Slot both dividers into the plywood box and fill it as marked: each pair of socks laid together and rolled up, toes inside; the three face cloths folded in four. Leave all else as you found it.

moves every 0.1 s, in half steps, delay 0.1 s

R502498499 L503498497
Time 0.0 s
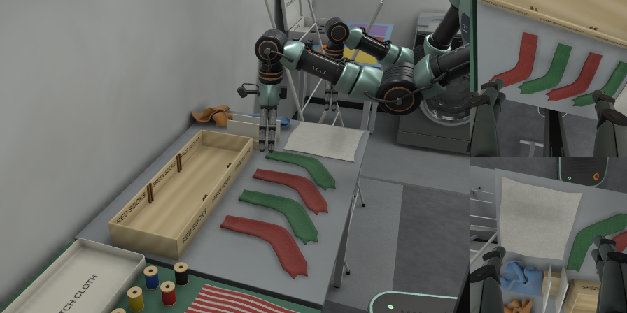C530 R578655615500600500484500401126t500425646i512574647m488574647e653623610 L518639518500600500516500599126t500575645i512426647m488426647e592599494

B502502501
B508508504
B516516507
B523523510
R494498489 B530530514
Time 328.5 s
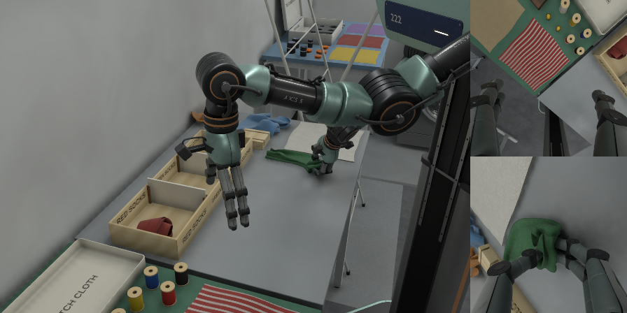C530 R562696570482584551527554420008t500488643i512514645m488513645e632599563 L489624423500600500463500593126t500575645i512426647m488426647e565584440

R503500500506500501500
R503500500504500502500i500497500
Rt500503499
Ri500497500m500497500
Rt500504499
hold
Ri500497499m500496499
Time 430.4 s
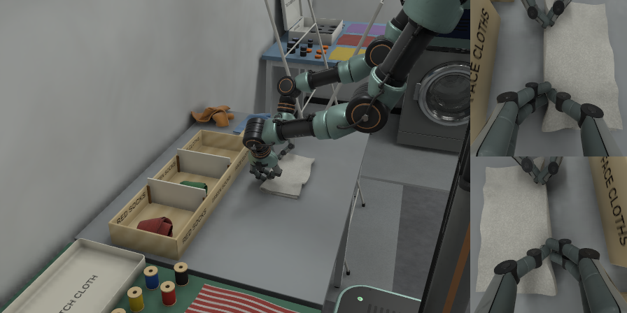C530 R532694585482587453408502539000t500494644i512504645m488509646e610607589 L521694553518587547592502461000t500506644i512496644m488492646e575610492

R496498501t500493502i500508502m500504501 L496498501t500507501i500492502m500496500
R494498502i500506502m500502501 L494498502t500506502i500494502m500498500
R494498502t500488501i500512501m500509500 L493498504t500512502i500489502m500490501
R493496504t500494500i500506500m500504500 L493498504t500506501i500495501m500495501
R494498502t500493500i500508500m500508500 L494496502t500508500i500491500m500492500
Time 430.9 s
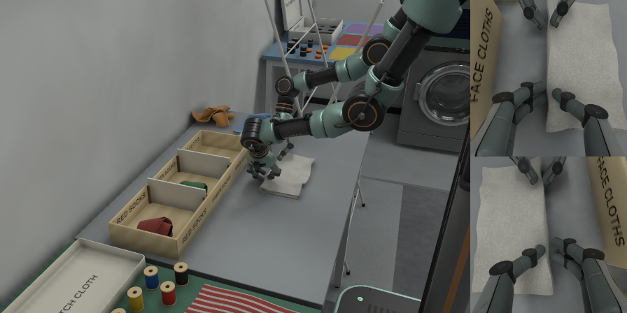C530 R530694586482587453408502539014t500483645i512515647m488515646e607606591 L519694554518587547592502461015t500517646i512486647m488485647e572609493

R497498500t500498500i500502500m500502500 L497496500t500502500i500498500m500498500
R500492500501498502500t500496500i500505500m500505500 L501490494t500503500i500495500m500496500
R503484497503496503500t500499500i500501500m500501500 L506480485498500504500t500501500i500499500m500499500
R509476495504490505500t500498500i500503500m500503500 L510464471498498510500t500502500i500497500m500497500
R512466493505486506500 L515450459497498513500
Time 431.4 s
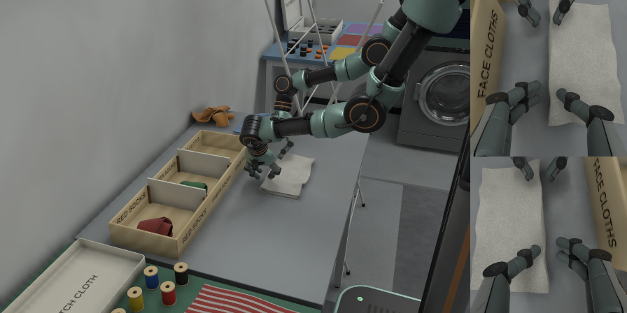C530 R530692586482587454406500535022t500480645i512519647m488519647e609607589 L519690551515588546592505462023t500521646i512481647m488481647e577611491

R512458493506484508500 L516442453499498514500
R512458493506484508500t500499500 L514440452499496514500
R509466495505486506500 L512448459497496513500
R505476496503490503500 L509464470498498507500
R503484497501492502500 L506478482498500504500
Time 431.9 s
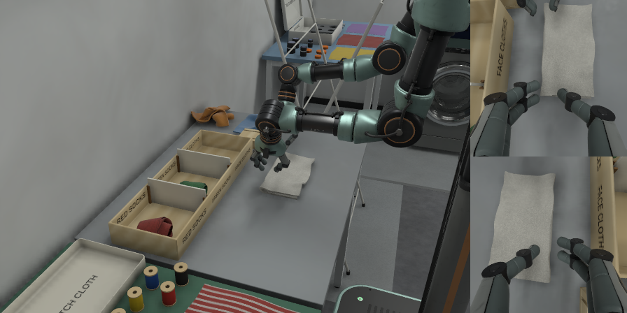C530 R532682584483588456403492523025t500478645i512520647m488521647e614609585 L522677540503590544592514464025t500522646i512479647m488479647e592615482

L502490493
hold
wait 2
R503498500
R504498502 B500500501
R504498505501502502500 B500500502
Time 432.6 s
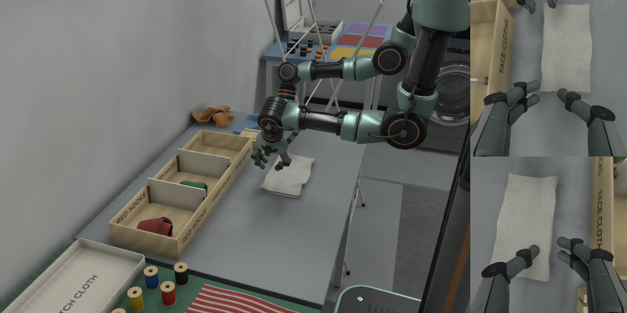C530 R532682584484588456403492521025t500478645i512520647m488521647e615610584 L522676539503590544592515464025t500522646i512479647m488479647e593615481

R507498505 B501500504
R508500506500502500500 B501501505
R509500508 B501501506
R510498510500504500500 B501500507
R512496511 B502500509
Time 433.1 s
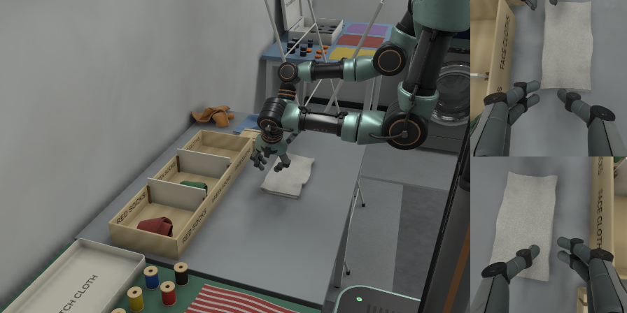C530 R532682584483588457403492521025t500478645i512520647m488521647e615610585 L521676537502590544593515465025t500522646i512479647m488479647e593615480

R514498514500504500500 B502501510
R516500516500504500500 B501501510
R516498516500506500500 B501501511
R518496516500506500500 B502501513
R521498519500506500500 B503501514
